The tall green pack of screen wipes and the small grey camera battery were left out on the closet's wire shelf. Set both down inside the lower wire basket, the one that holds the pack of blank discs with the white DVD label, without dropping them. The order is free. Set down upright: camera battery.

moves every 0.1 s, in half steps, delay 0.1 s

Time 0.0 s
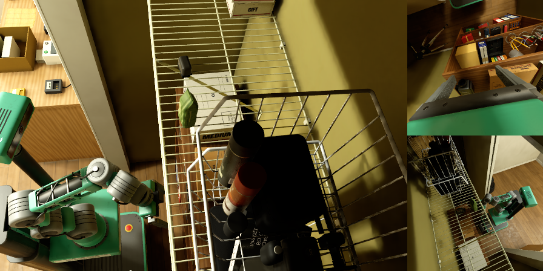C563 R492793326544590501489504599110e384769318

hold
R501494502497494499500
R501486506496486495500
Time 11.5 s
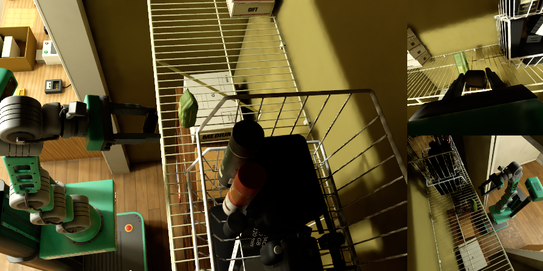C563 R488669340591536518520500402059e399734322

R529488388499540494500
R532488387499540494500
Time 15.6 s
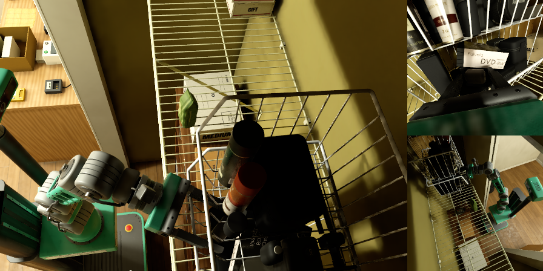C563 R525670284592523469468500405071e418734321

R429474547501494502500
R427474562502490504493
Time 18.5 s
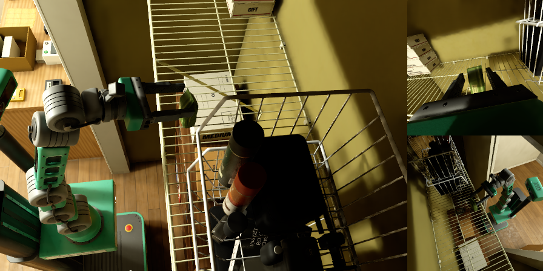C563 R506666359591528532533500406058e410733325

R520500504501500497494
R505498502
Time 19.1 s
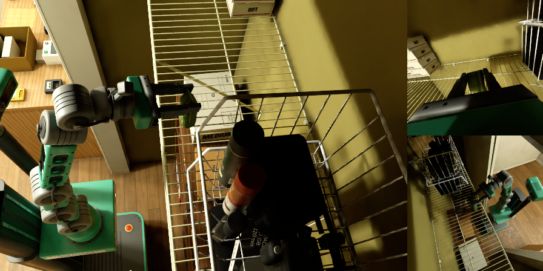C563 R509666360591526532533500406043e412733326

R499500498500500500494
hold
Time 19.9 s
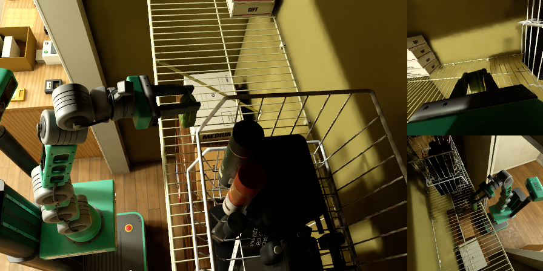C563 R509666360591527532533500406038e413733326

R500500500500500500504
R499498498499500498500
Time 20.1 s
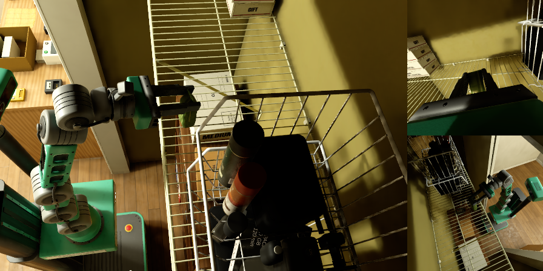C563 R509666360591526532533500406037e413733326

R493486494500502496500
R485472482503504492504
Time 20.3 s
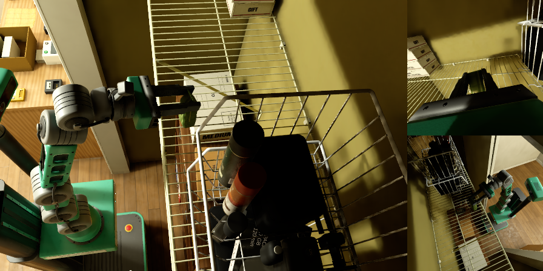C563 R509666359591526532533500406037e412733326

R475470450503512492500
R466474419504520494500
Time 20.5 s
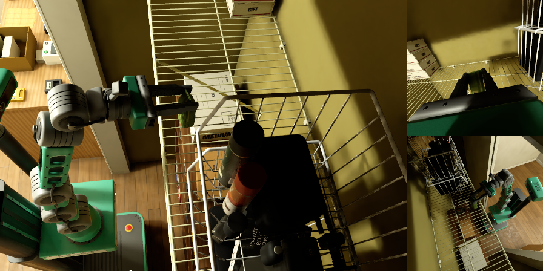C563 R507663357593523530531500405037e412733326

R459474395504528494500
R460470388504532494500
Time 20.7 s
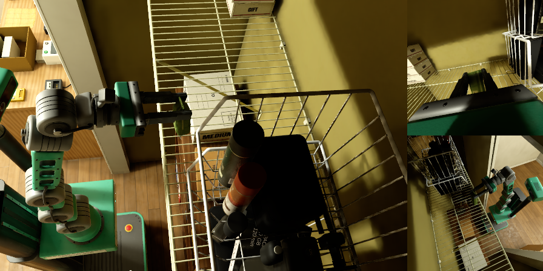C563 R503660348595520523523501403037e408733325

R466466386505534491500
R467460388503534488500
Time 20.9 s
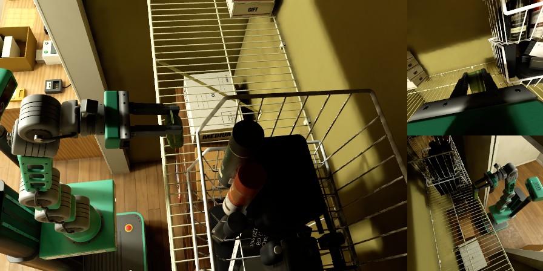C563 R500657336598518512512502401036e405733324

R468452391503536481500
R473448396502536479500
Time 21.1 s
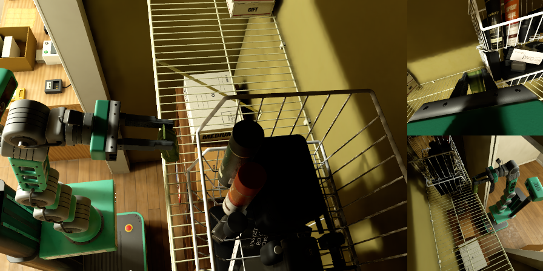C563 R496652325599513501500503400036e404733324

R478450407500532480500
R482452416499528478500
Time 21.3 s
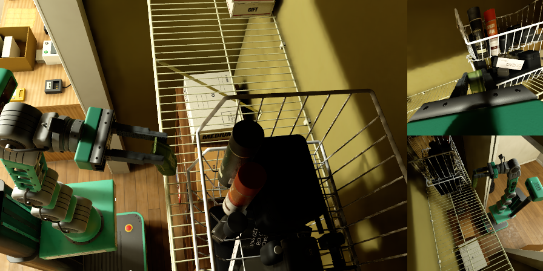C563 R493647315599506489488504401036e402733325

R486460434499522483500
R488470455499516487500
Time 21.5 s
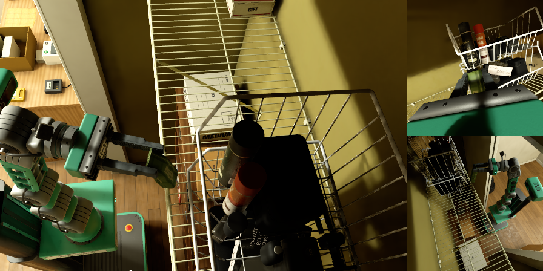C563 R492642307598499480480504402036e402733325

R496484476
R500494491
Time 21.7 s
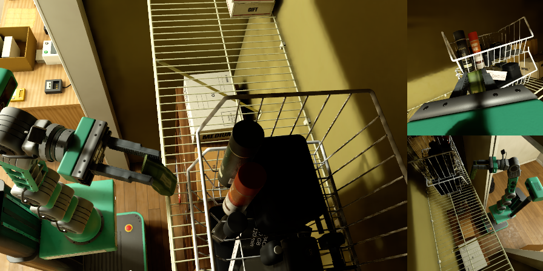C563 R491640303597495475475505403036e402733326

hold
hold
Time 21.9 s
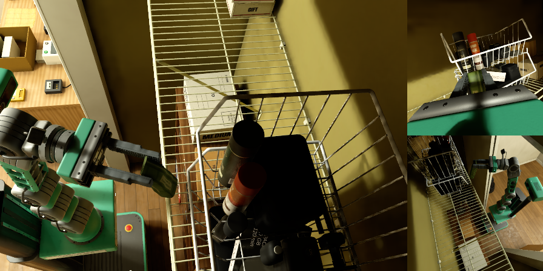C563 R491640303597495475475505403036e402733326

hold
hold
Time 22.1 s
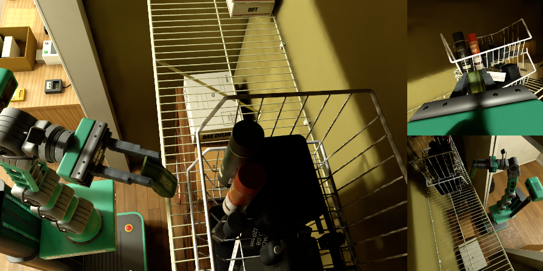C563 R491640303597495475475505403036e402733326

hold
R517500503
R533502505497496499500
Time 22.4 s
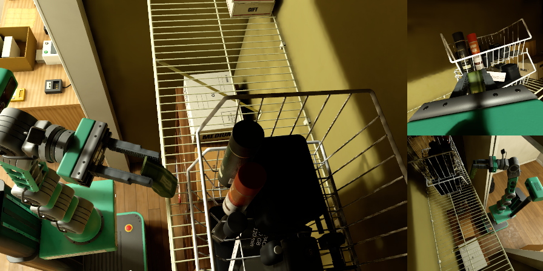C563 R491640303597495475475505403036e402733326

R553506507495494498500
R560506512495492498500
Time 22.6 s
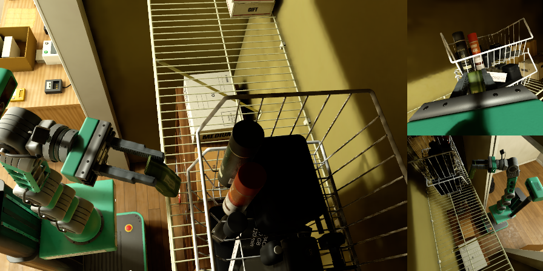C563 R494640303597495475476504403036e404733325

R558508511495494498500
R558512511497492497500e514502496
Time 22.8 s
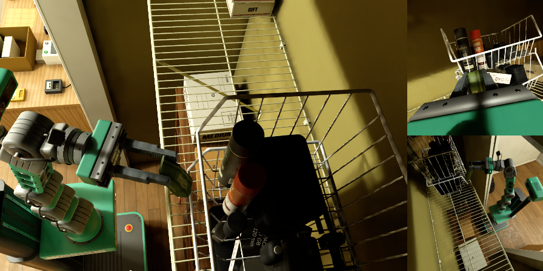C563 R500640304597493478478502402036e405733325

R543516507
R529520507
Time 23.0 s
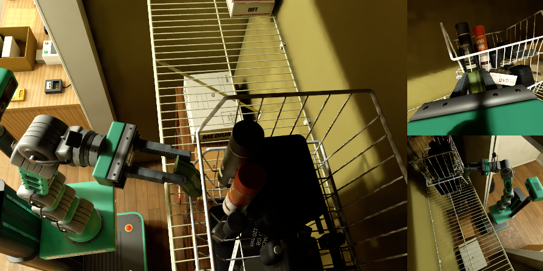C563 R506642305598493480480501402036e406733325

R523528503498500501500
R523534498500500504500
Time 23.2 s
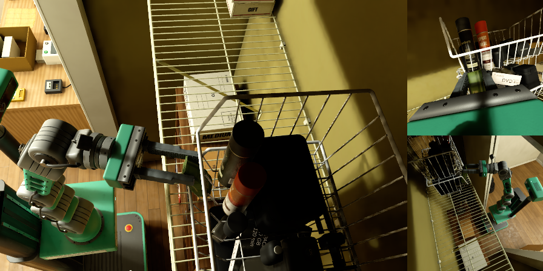C563 R509644306598492482482501402036e405734325

R524540496501502508500
R522540495501502513500
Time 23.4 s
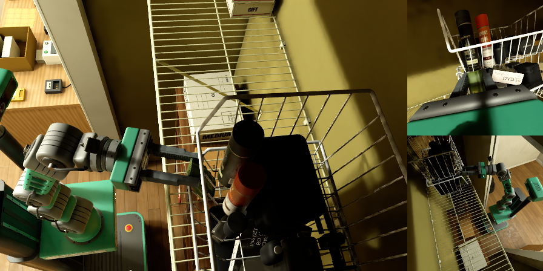C563 R512647306598493482482500402036e403734325

R519538494503502516500
R520536491504502518500
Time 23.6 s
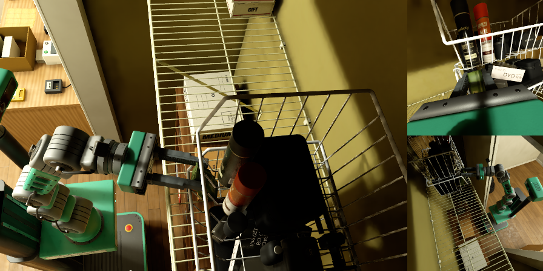C563 R514651305598497482482500402036e402735325

R522534490505502520500
R520532491504502518500
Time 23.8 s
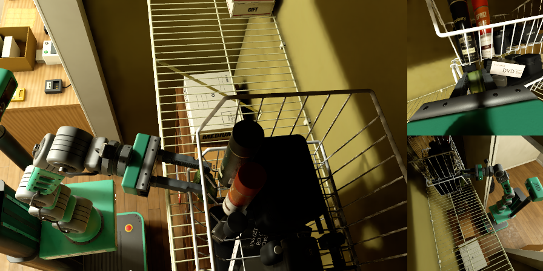C563 R516655304598503482482500402036e405734325

R516528493505502515500
R513524494504502514500e550502484
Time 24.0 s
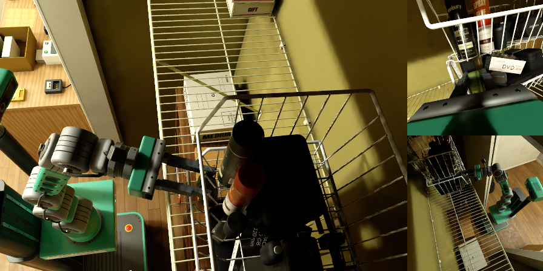C563 R518659304598511482481500402036e410734324

R512522497504502514500e544500485
R514520496503502512500e532500488
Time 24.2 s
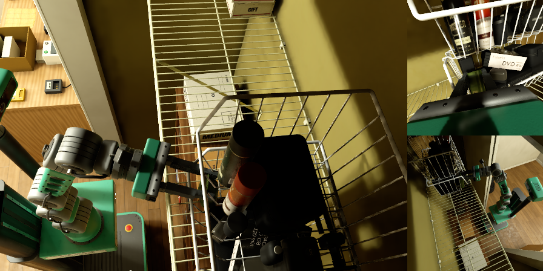C563 R520661303597516482481501402036e414734323

R509514500501500508500e520498491
Re512500497
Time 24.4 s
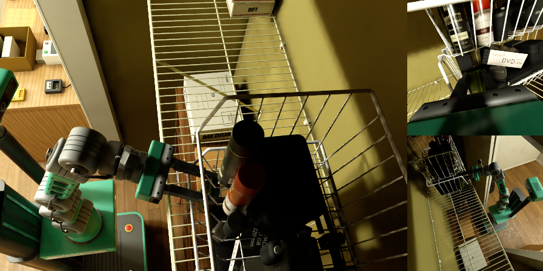C563 R521663302596520481480502402036e418734322

hold
hold
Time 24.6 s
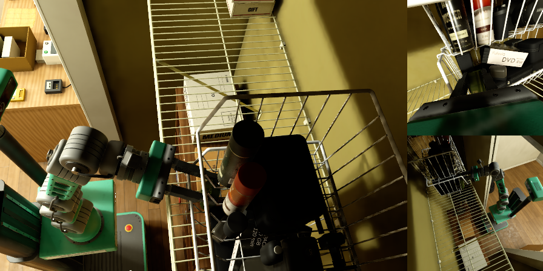C563 R521664302596522481481501402036e419734322

R503502501501500502510
R503502501501500502508
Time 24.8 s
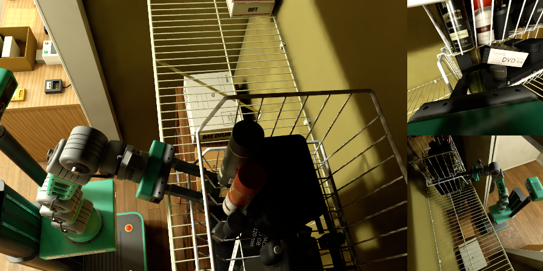C563 R521664302596522481481501402037e419734322

hold
R500502500
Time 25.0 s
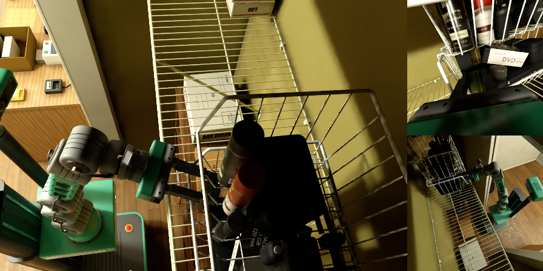C563 R521664302596522481481501402037e421734321

hold
hold
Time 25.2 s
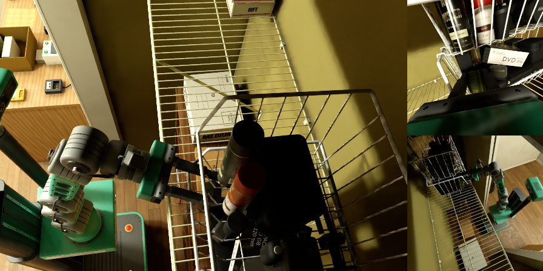C563 R522664303596523481481501402045e421734322

hold
R490496502499500498500
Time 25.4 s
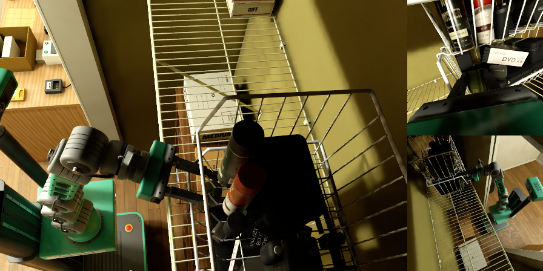C563 R521664302596523481481501402045e420734322

R480490505
R470486507499500498500
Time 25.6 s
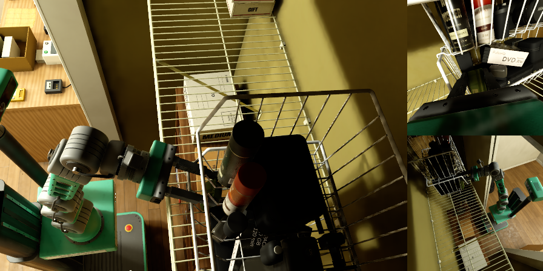C563 R521664303596522481481501402045e419734322

R470486507499500498500
R464490508
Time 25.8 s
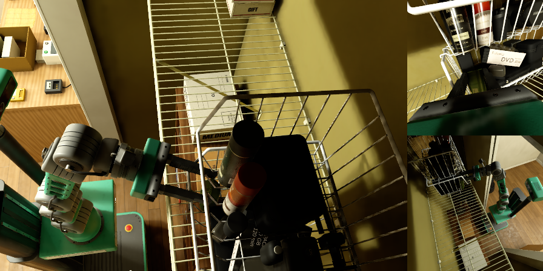C563 R518663303596521481481501402045e418734322

R453490508
R440488512
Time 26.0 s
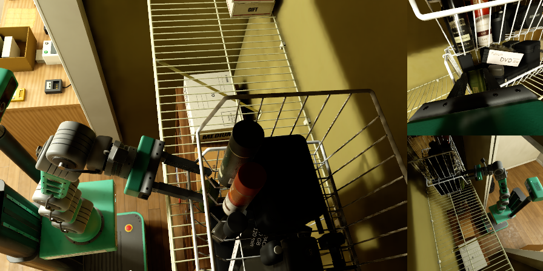C563 R515662304596521481481501402045e415734323

R428488515
R422488516500500500500
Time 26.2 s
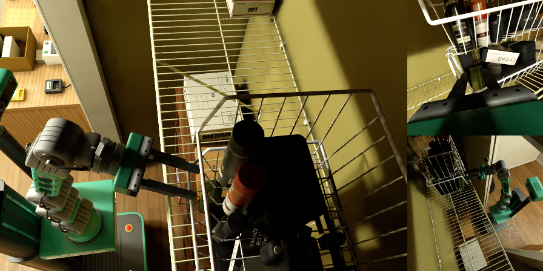C563 R509660305596521481481501402045e411733324

R422490516
R440492512
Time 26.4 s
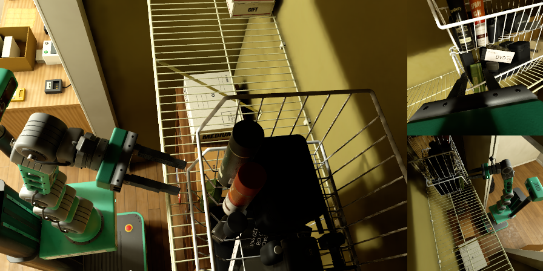C563 R500659307596520481481501402045e406733325

R461496507
R481498502
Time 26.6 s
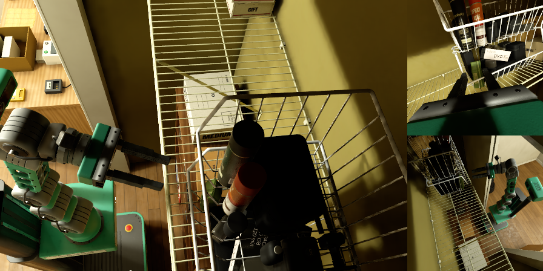C563 R493658308596520481481501402045e402733325

hold
hold
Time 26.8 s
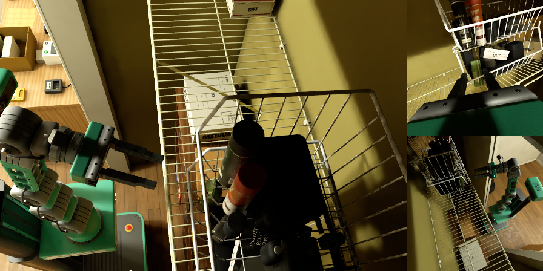C563 R491658308596520481481501402045e401733326

hold
hold
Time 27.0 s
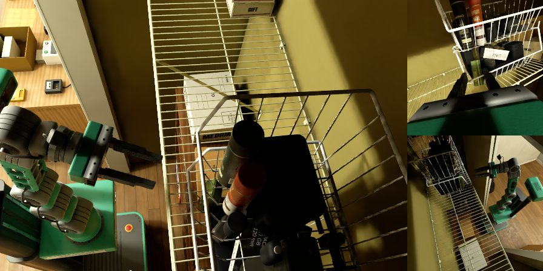C563 R491658309596521481481501402045e402733326

hold
hold
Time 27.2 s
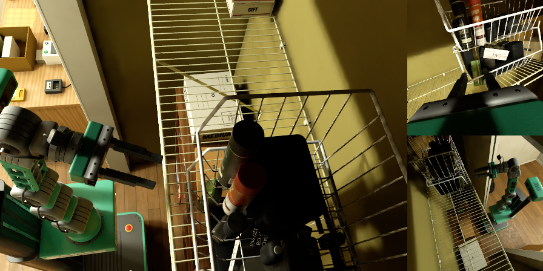C563 R491658308596521481481501402045e402733326

hold
hold
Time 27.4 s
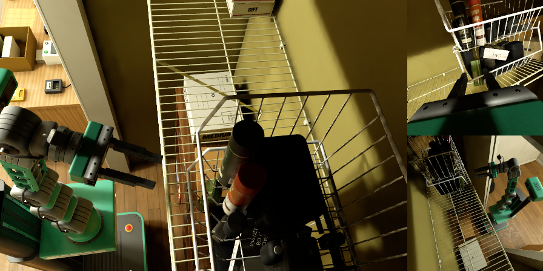C563 R491658308596521481481501402045e402733326

hold
hold
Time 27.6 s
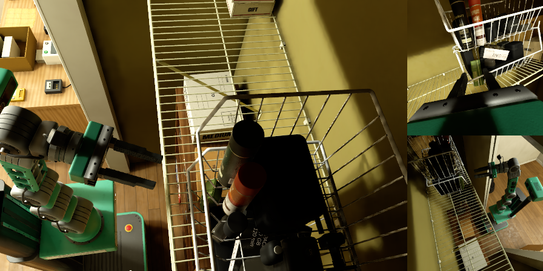C563 R491658308596521481481501402045e402733326

hold
hold
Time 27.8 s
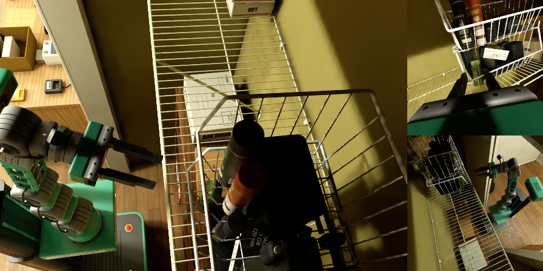C563 R491658308596521481481501402045e402733326

done
